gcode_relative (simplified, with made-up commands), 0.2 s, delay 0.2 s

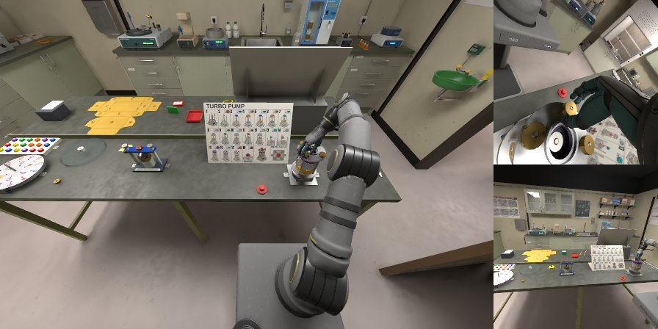R 489 -89 199, -2 5 -100, -40 91 5, 33, tips 13 16 104, 20 62 105, 6 62 105. Base. Head 0 50. Camera 17 158 688, 64 0 -77, 0 -100 0

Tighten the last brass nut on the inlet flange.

G91 G1 X0.0 Y0.0 Z0.0 A0.0 B0.0 C0.0 S20.2
M100 (thumb) 0.0 0.9 0.0
M100 (index) 0.0 -1.7 0.0
M100 (middle) 0.0 -1.7 0.0
